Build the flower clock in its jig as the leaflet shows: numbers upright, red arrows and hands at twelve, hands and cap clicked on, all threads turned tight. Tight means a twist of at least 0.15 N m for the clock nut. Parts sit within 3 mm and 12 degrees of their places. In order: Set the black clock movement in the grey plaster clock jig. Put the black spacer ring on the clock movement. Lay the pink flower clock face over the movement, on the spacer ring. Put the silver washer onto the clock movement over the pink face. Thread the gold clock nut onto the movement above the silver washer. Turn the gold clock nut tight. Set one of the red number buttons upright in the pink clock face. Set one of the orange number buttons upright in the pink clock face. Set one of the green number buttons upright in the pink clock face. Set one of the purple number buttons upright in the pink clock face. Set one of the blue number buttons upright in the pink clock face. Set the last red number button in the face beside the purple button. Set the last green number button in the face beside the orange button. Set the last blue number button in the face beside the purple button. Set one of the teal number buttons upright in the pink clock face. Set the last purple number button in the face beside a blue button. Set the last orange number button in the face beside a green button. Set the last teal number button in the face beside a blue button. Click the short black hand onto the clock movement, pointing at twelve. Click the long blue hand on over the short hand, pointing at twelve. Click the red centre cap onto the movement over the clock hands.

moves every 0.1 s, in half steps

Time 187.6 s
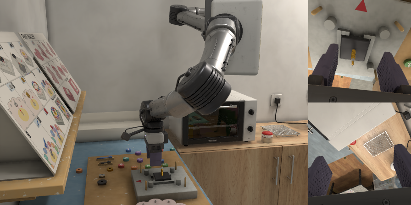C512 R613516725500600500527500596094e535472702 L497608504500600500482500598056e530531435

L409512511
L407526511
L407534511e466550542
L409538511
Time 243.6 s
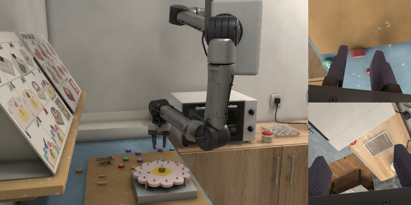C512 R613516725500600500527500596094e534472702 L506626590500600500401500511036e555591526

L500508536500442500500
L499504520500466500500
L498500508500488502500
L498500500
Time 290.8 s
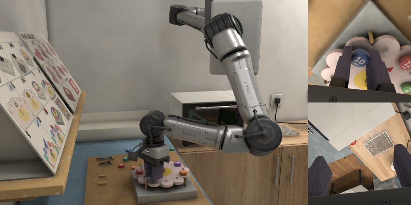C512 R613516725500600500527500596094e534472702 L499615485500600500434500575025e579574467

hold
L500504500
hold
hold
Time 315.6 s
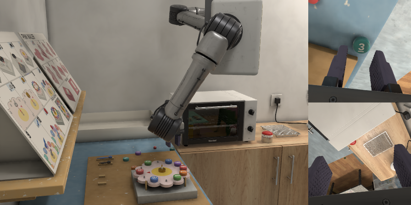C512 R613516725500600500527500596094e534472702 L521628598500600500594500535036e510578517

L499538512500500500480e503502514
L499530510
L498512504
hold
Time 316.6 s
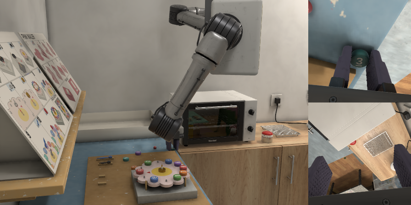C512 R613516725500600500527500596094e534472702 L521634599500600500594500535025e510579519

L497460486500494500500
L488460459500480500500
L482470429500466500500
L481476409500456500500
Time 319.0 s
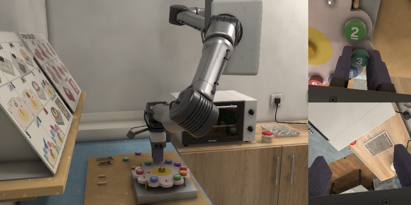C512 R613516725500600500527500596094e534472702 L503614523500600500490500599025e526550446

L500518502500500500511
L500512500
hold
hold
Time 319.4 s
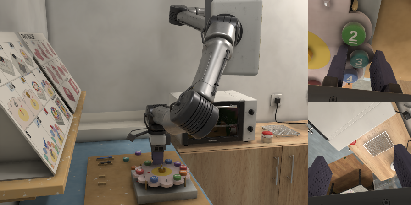C512 R613516725500600500527500596094e534472702 L503616523500600500490500599036e526551447

hold
hold
L498482508500504500500
L493468520500510500500
L481478551500522500500
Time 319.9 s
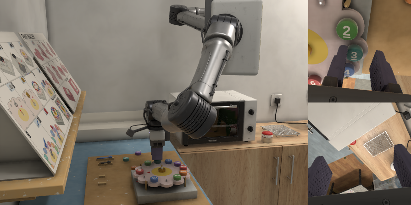C512 R613516725500600500527500596094e534472702 L502613525500600500493500600036e525551448

L471498580500534500500
L465512594500540500500
L465520594500542500500
L467524592500542500500
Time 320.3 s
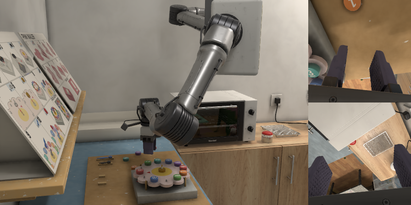C512 R613516725500600500527500596094e534472702 L494615546500600500526500597036e516563464

L467526592500542500500
L467526592500540500500
L465526592500540500500e455514589
L467526590502540500500
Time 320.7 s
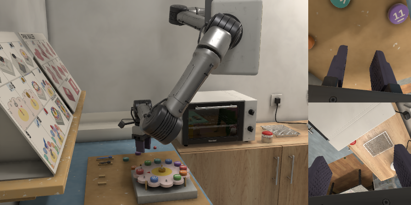C512 R613516725500600500527500596094e534472702 L488620564500600499551500586036e506569484

L469524584502538500500
L478520567500530500500
L485512547500520502500
L491506523500510502500
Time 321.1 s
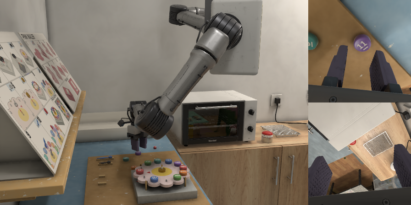C512 R613516725500600500527500596094e534471702 L482625579500600500570500572036e501569499

L496502506500504500500
hold
hold
L496522504
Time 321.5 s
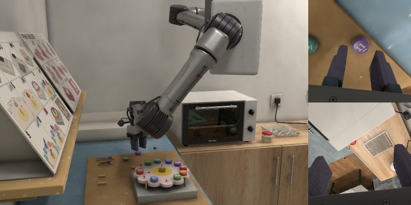C512 R613516725500600500527500596094e534471702 L482625580500600500571500571036e500569500

L492540508500500500480
L494532508
L498512504
hold
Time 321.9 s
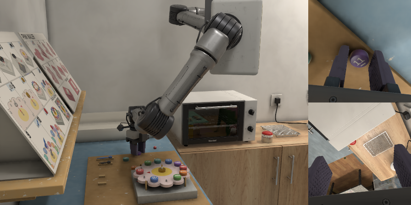C512 R613516725500600500527500596094e534471702 L481631581500600500571500571028e501571503

hold
hold
hold
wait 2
L501484484
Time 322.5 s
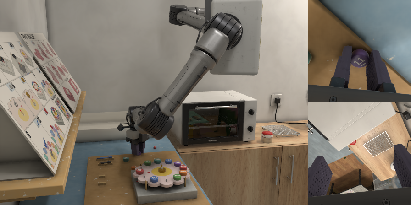C512 R613516725500600500527500596094e534471702 L481631581500600500571500571025e501571503

L504466464
L506462432
L511466407
L514466395
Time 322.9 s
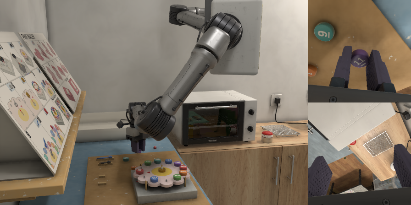C512 R613516725500600500527500596094e534471702 L482624570500600500570500571025e502567489

L512466395e512458397
L510466397e514450401
L512466399
L512468397
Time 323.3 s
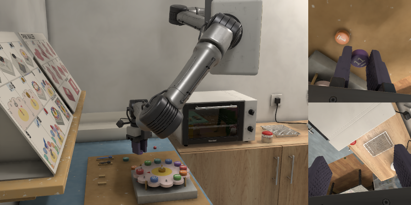C512 R613516725500600500527500596094e535471702 L485616545500600500571500571025e506557467

L512470397500502500500
L512476395
L512484393
L512494391
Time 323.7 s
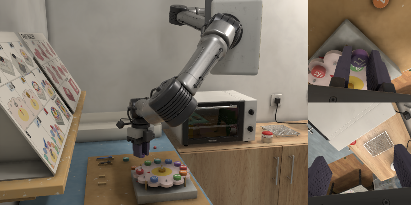C512 R613516725500600500527500596094e535472702 L488610522500600500571500570025e514541447

L512500391
L512500393
L512500399
L509504419
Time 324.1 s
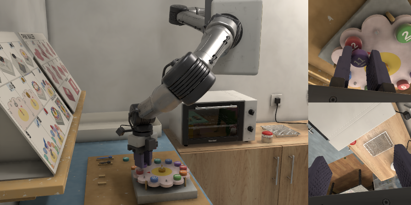C512 R613516725500600500527500596094e535472702 L490610498500600500571500570025e522524435

L505508446
L503508476500502500500
L502504494
hold
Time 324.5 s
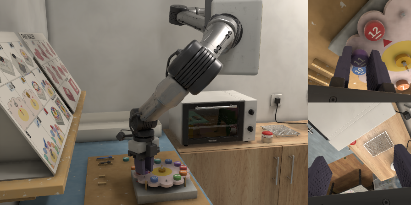C512 R613516725500600500527500596094e534472702 L491612491500600500572500570025e524519433

hold
L500508500
L500518500500502500500
L500522500
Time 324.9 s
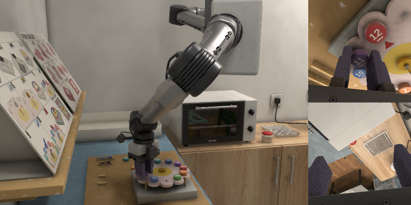C512 R613516725500600500527500596094e534472702 L491614491500600500572500569025e524520433

L500520500500500500511
L500512500
hold
hold
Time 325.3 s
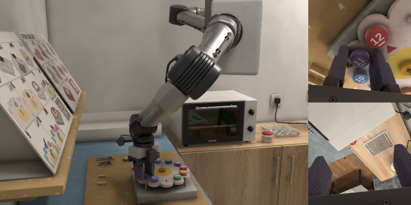C512 R613516725500600500527500596094e534472702 L491616491500600500572500569036e524522434

hold
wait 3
L497482510500506500500
L493468524500516500500
L485476555500534500500
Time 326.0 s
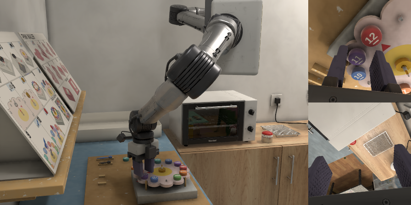C512 R613516725500600500527500596094e534472702 L491614492500600500575500567036e524521434

L477492585500552500500
L474500604500560500500e453572551
L474502606500562500500
L472510602500562500500
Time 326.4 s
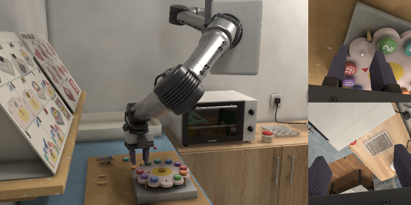C512 R613516725500600500527500596094e534472702 L485612514500600500596500528036e515535444

L474522598500560500500
L477542591500556500500
L481556579500548500500
L485550559500536500500
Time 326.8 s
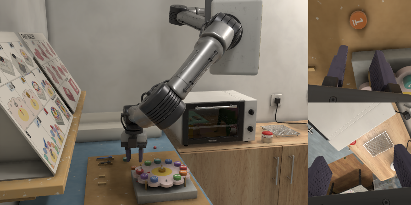C512 R613516725500600500527500596094e534472702 L480620533500600500599500486036e505549460

L490534541500524500500
L495518520500512500500
hold
hold
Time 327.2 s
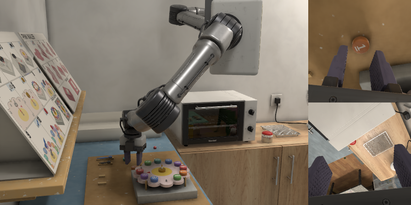C512 R613516725500600500527500596094e534472702 L479625539500600500597500475036e503553466

hold
L502522506
L505540514500500500480
L505532512
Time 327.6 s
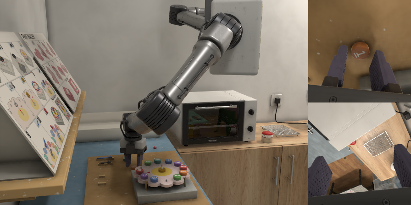C512 R613516725500600500527500596094e534472702 L479629540500600500597500475036e503555468

L500512504
L498502498
hold
hold
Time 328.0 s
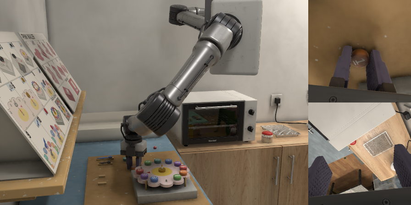C512 R613516725500600500527500596094e534472702 L479631541500600500597500475025e504556468

hold
hold
L502484494500486500500
L503466488500468500500
L505462478500442500500
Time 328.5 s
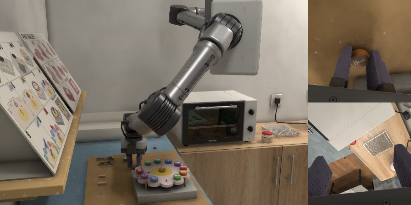C512 R613516725500600500527500596094e534472702 L480627540500600500599500486025e504555466

L508466471500422500500
L510468467500412500500
L508466467500412500500e524488467
L508466467500412500500e522486469
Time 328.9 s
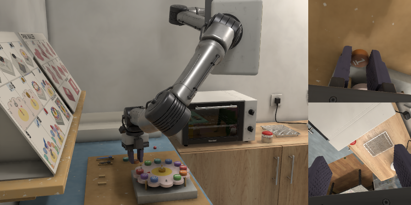C512 R613516725500600500527500596094e535472702 L482620533500600500588500547025e510553459

L508468469500410500500e524488471
L510470469500410500500
L508470467500412500500
L508474467500412500500
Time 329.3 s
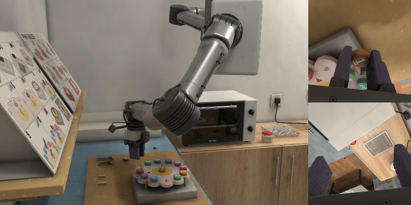C512 R613516725500600500527500596094e534472702 L483613526500600500540500592025e516550453

L508482467500412500500
L510492469500410500500
L510498469500410500500
L508500467500412500500
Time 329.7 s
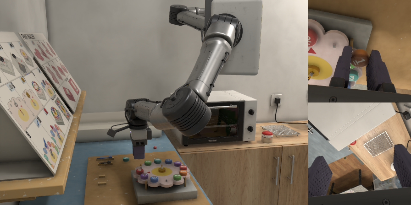C512 R613516725500600500527500596094e535472702 L485610519500600500473500596025e522549448

L508500467500412500500
L508500467500412500500
L508502471500414500500e525492483
L507506476500432500500
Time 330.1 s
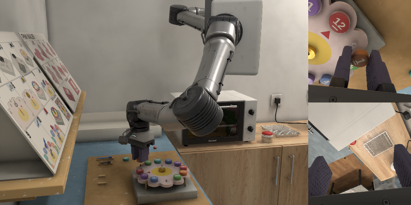C512 R613516725500600500527500596094e535472702 L487610512500600500420500560025e529548444

L505508482500452500500
L502506492500474500500
hold
hold
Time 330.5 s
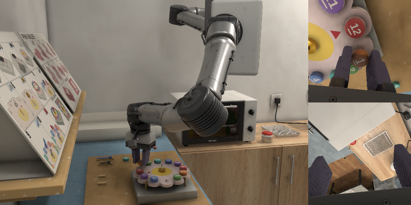C512 R613516725500600500527500596094e535472702 L488612510500600500408500540025e531548443

L500500500
L502502500
L500510500
L500518500
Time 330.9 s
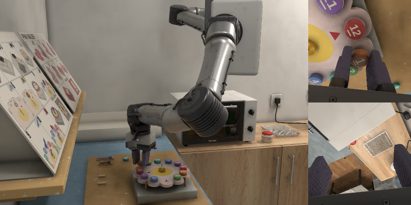C512 R613516725500600500527500596094e534472702 L488613510500600500408500540025e531548443

L500520500
L500518500500500500511
L500510500
hold
